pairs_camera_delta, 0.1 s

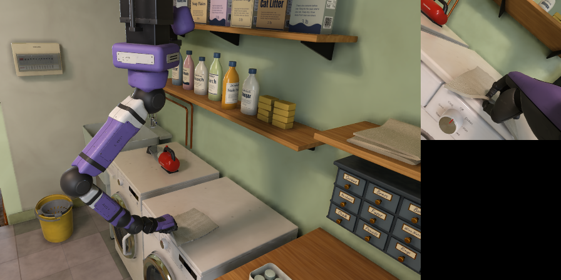R -184 418 1420, 26 75 61, 68 -59 44, 0, tips 21 43 120, 25 55 119, 6 37 87, -8 31 78, -18 32 71. Base. Camera 937, 5 -93 -37

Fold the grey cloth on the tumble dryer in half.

position x=+3 y=-5 z=+2 rotation rx=-6.4 ry=-2.9 rz=+6.4 thumb thumb_x=+0 thumb_y=+15 thumb_z=-7 index index_x=-4 index_y=-15 index_z=-7 middle middle_x=+0 middle_y=+0 middle_z=+0 ring ring_x=+0 ring_y=+0 ring_z=+0 little little_x=+0 little_y=+1 little_z=+0 | base forward=+0 left=+0 turn_left=+0.0
